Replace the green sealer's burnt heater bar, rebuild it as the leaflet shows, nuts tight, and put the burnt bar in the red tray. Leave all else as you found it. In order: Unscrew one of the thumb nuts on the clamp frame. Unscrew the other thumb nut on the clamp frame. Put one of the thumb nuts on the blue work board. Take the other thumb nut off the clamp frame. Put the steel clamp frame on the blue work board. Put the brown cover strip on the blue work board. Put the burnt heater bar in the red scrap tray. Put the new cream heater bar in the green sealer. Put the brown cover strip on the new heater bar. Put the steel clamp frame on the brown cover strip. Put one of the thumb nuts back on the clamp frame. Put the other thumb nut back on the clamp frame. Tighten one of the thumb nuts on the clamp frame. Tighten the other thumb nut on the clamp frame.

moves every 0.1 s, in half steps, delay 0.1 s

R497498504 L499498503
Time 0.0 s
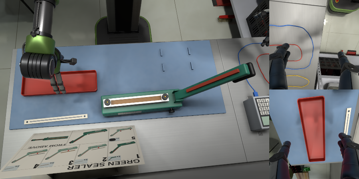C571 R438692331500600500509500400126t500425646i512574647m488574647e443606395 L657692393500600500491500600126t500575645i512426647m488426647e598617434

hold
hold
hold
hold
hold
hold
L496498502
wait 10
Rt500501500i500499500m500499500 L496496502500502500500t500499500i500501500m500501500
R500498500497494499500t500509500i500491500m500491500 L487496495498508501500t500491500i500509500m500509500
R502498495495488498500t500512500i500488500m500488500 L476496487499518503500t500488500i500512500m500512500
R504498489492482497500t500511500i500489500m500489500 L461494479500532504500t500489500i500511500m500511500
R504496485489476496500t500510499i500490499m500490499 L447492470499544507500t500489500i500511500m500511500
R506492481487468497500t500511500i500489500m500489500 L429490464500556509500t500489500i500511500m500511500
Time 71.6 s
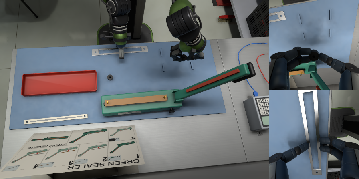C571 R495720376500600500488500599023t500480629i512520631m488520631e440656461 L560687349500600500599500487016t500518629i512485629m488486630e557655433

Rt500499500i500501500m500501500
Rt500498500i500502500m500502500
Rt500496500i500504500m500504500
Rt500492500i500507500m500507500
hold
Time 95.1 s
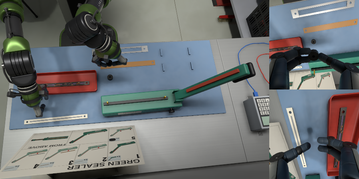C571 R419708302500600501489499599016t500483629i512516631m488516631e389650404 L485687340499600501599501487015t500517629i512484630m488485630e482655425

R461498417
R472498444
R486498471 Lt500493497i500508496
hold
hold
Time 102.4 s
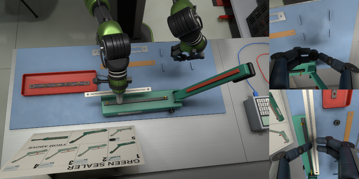C571 R495692314500600500488500599008t500487629i512513631m488513631e463650412 L561687349499600501599501487016t500518629i512484630m488485630e557655433

Lt500492496
hold
hold
R515500499
R529502495
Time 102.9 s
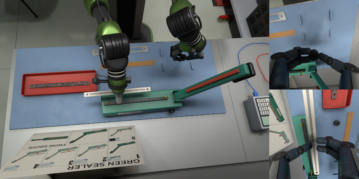C571 R495692314500600500488500599008t500487629i512513631m488513631e463650412 L560687349499600501599501487016t500518629i512484630m488485630e556655434

R548506489
R564510484
R573510481
R576510482
R566506485
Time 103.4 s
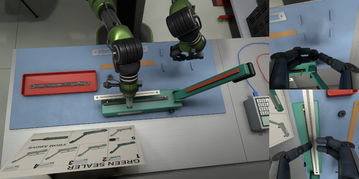C571 R504694311500600500488500599008t500487629i512513631m488513631e468648408 L560687349499600501599501487016t500518629i512484630m488485630e556655434

R553504489
R531502496
hold
hold
hold
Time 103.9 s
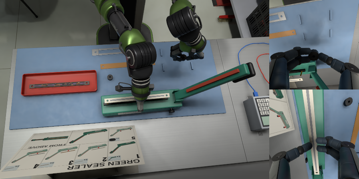C571 R514695309500600500488500599008t500487629i512513631m488513631e473644403 L560687349499600500599501487016t500518629i512484630m488485630e556655434

R501498502
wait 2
R499500503
R496506502
R496510502
R496512502
R498512501
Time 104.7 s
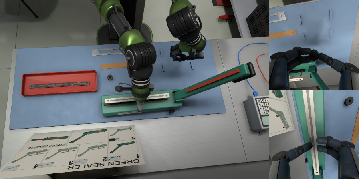C571 R514696309500600500488500599008t500487629i512513631m488513631e473644403 L560687349499600501599501487016t500518629i512484630m488485630e556655434

R499512503
R499512503
R499512503
R499514503
R499518503
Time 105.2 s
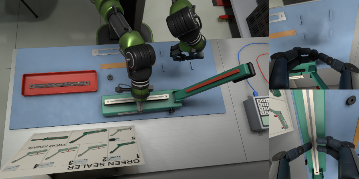C571 R514698308500600500488500599008t500487629i512513631m488513631e473644403 L560687349499600500599501487016t500518629i512484630m488485630e556655434

R497522504
R498500501
Rt500509495
hold
hold
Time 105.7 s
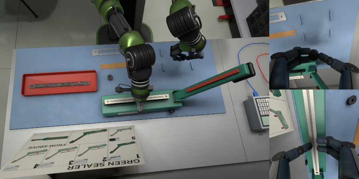C571 R514698308500600500488500599008t500488628i512513631m488513631e473644403 L560687350499600500599501487016t500518629i512484630m488485630e556655433

hold
hold
R495486507
R487476509
R464470513
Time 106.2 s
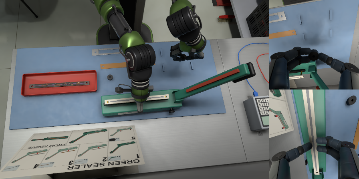C571 R514698308500600500488500599008t500487629i512513631m488513631e473644403 L560687349499600500599501487016t500518629i512484630m488485630e556655434

R443476519
R424480527
R419482527
R427486525
R443488519501498502500
